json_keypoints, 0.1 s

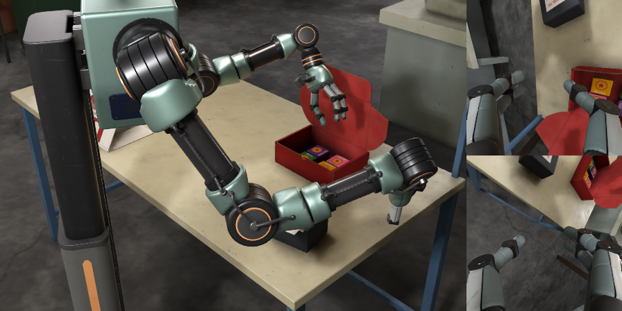R 572 -199 253, 18 56 -81, 34 74 59, 58, tips 0 -38 146, 12 37 146, -12 37 147. L 573 205 254, 17 -56 -81, -33 74 -59, 58, tips 0 39 146, 12 -37 147, -12 -37 147. Base. Camera 25 -1191 1048, 16 84 -52, 98 -20 -3
{"right": {"points": [550.2, -266.0, 350.2, 558.5, -227.5, 230.3, 584.9, -169.9, 276.2], "thumb": [0.0, -38.2, 145.5], "index": [11.5, 37.2, 146.3], "middle": [-11.5, 37.2, 146.5]}, "left": {"points": [551.9, 272.3, 350.6, 559.5, 233.7, 230.7, 585.7, 175.8, 276.5], "thumb": [0.0, 38.5, 145.7], "index": [11.5, -36.9, 146.9], "middle": [-11.5, -36.9, 146.8]}, "base": [0.0, 0.0, 0.000]}

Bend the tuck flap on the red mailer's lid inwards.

{"right": {"points": [549.8, -266.8, 350.5, 558.0, -228.1, 230.7, 584.3, -170.8, 276.2], "thumb": [0.0, -38.5, 145.4], "index": [11.5, 36.8, 146.3], "middle": [-11.5, 36.9, 146.5]}, "left": {"points": [551.3, 271.5, 351.1, 558.9, 233.0, 231.1, 585.1, 175.0, 277.1], "thumb": [0.0, 38.8, 145.6], "index": [11.5, -37.2, 146.9], "middle": [-11.5, -37.2, 146.9]}, "base": [8.0, 2.0, 0.037]}
